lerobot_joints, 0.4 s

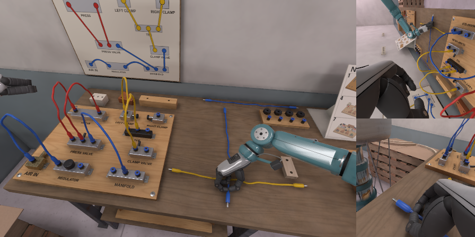R joints 46 49 -68 86 110 -70 -54, 333 -202 1, -50 7 -86, 14 99 0, 0, tips 18 38 106, 19 52 107, 7 43 68. L joints 47 63 -16 101 106 -70 -96, 524 319 336, 75 -16 -64, 20 98 0, 10, tips 18 -29 106, 18 -65 108, 6 -43 75. Torso joints 346. Base. Head -7 46. Camera 135 -10 584, 69 -9 -72, -13 -99 0
{"right_j1.pos": 46.0, "right_j2.pos": 49.2, "right_j3.pos": -68.2, "right_j4.pos": 85.7, "right_j5.pos": 109.5, "right_j6.pos": -69.8, "right_j7.pos": -53.8, "right_grip.pos": 0, "right_thumb_x.pos": 18.3, "right_thumb_y.pos": 37.8, "right_thumb_z.pos": 105.7, "right_index_x.pos": 19.2, "right_index_y.pos": 51.6, "right_index_z.pos": 107.1, "right_middle_x.pos": 6.5, "right_middle_y.pos": 43.5, "right_middle_z.pos": 68.1, "left_j1.pos": 46.9, "left_j2.pos": 63.4, "left_j3.pos": -15.8, "left_j4.pos": 101.2, "left_j5.pos": 106.3, "left_j6.pos": -70.3, "left_j7.pos": -95.7, "left_grip.pos": 11, "left_thumb_x.pos": 17.8, "left_thumb_y.pos": -29.0, "left_thumb_z.pos": 106.5, "left_index_x.pos": 17.7, "left_index_y.pos": -64.9, "left_index_z.pos": 107.7, "left_middle_x.pos": 5.8, "left_middle_y.pos": -43.3, "left_middle_z.pos": 74.5, "t1.pos": 346.4, "forward.pos": 0.0, "left.pos": 0.0, "turn_left.pos": 0.0, "pan.pos": -7.3, "tilt.pos": 45.9}

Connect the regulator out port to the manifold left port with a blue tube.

{"right_j1.pos": 52.1, "right_j2.pos": 54.7, "right_j3.pos": -66.1, "right_j4.pos": 99.5, "right_j5.pos": 104.9, "right_j6.pos": -72.3, "right_j7.pos": -47.0, "right_grip.pos": 0, "right_thumb_x.pos": 19.3, "right_thumb_y.pos": 49.6, "right_thumb_z.pos": 100.0, "right_index_x.pos": 21.2, "right_index_y.pos": 40.6, "right_index_z.pos": 101.5, "right_middle_x.pos": 6.6, "right_middle_y.pos": 43.5, "right_middle_z.pos": 63.2, "left_j1.pos": 46.8, "left_j2.pos": 63.2, "left_j3.pos": -16.0, "left_j4.pos": 101.8, "left_j5.pos": 105.9, "left_j6.pos": -69.9, "left_j7.pos": -95.1, "left_grip.pos": 11, "left_thumb_x.pos": 17.8, "left_thumb_y.pos": -28.8, "left_thumb_z.pos": 105.9, "left_index_x.pos": 17.8, "left_index_y.pos": -64.9, "left_index_z.pos": 107.4, "left_middle_x.pos": 5.7, "left_middle_y.pos": -43.3, "left_middle_z.pos": 74.5, "t1.pos": 346.5, "forward.pos": 0.0, "left.pos": -0.1, "turn_left.pos": 0.0, "pan.pos": -7.3, "tilt.pos": 45.9}
